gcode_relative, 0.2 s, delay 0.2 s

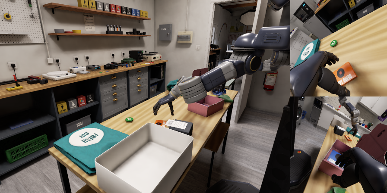R 443 -222 937, -21 19 -96, -14 96 23, 30, tips 15 24 125, 21 69 126, 4 69 126, -12 70 122, -28 72 109. L 438 373 885, -1 0 -100, -71 -70 1, 90, tips 15 6 125, 21 -99 125, 4 -99 125, -13 -100 121, -28 -98 106. Base. Camera -311 983 1336, 80 -50 -33, -53 -85 -1

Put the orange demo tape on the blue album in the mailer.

T1 G91 G1 X0.0 Y0.0 Z0.0 A0.0 B0.0 C0.0 S30.2
T2 G91 G1 X1.0 Y0.9 Z0.1 A0.0 B0.0 C0.0 S89.9
